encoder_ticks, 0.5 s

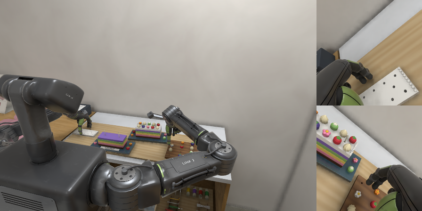R joints 89 56 -84 104 62 -71 52, 551 -251 953, 0 0 -100, 100 0 0, 69, tips 15 4 125, 24 89 125, 6 89 126, -10 40 66, -21 39 60. L joints 66 52 -60 89 55 -68 33, 597 304 892, 0 0 -100, -100 1 0, 70, tips 15 -5 124, 24 -89 126, 6 -89 126, -10 -40 66, -21 -39 59. Torso joints 363. Base. Camera -303 -392 1536, 88 22 -42, 24 -97 1
3062,2683,1098,3233,2758,1237,2636,69,15,4,125,24,89,125,6,89,126,-10,40,66,-21,39,60,2795,2637,1365,3062,2673,1271,2427,70,15,-5,124,24,-89,126,6,-89,126,-10,-40,66,-21,-39,59,363,0,0,2048

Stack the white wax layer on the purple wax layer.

3062,2683,1098,3233,2758,1237,2636,69,15,5,125,24,89,125,6,90,126,-10,40,65,-21,39,59,2795,2635,1365,3063,2671,1269,2430,69,15,-5,124,24,-90,126,6,-89,125,-10,-40,66,-21,-40,59,363,0,0,2048
